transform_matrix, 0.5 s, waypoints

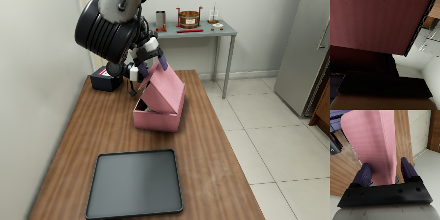R -88 34 1044, 41 -6 -91, 90 -13 42, 72. L -91 137 972, 99 -11 -11, 11 99 -3, 2. Base. Camera -16 -728 1401, -4 82 -58, 100 4 -1
right matrix: 0.141 0.901 0.411 -0.088 0.990 -0.129 -0.059 0.034 0.000 0.415 -0.910 1.044; gripper: 0.072
left matrix: -0.112 0.106 0.988 -0.091 -0.017 0.994 -0.108 0.137 -0.994 -0.029 -0.110 0.972; gripper: 0.002
base: 0.000 0.000 0.000

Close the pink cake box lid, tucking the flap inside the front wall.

right matrix: 0.141 0.899 0.414 -0.097 0.990 -0.128 -0.058 0.033 0.001 0.418 -0.908 1.054
left matrix: -0.128 0.096 0.987 -0.091 -0.018 0.995 -0.100 0.137 -0.992 -0.031 -0.126 0.972; gripper: 0.000
